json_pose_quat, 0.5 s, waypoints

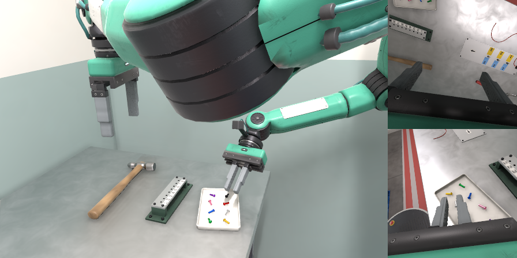R 459 -195 72, 29 77 -57, 93 -37 -2, 16. L 661 -7 321, 0 0 -100, 0 100 0, 110. Camera 406 511 505, 20 -92 -35, -98 -20 -3
{"right": {"position": [0.459, -0.195, 0.072], "rotation": [0.267, -0.734, -0.495, -0.381], "gripper": 0.016}, "left": {"position": [0.661, -0.007, 0.321], "rotation": [0.001, 0.000, -1.000, -0.001], "gripper": 0.110}}

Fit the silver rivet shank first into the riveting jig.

{"right": {"position": [0.469, -0.185, 0.025], "rotation": [0.270, -0.726, -0.509, -0.377]}, "left": {"position": [0.661, -0.006, 0.321]}}
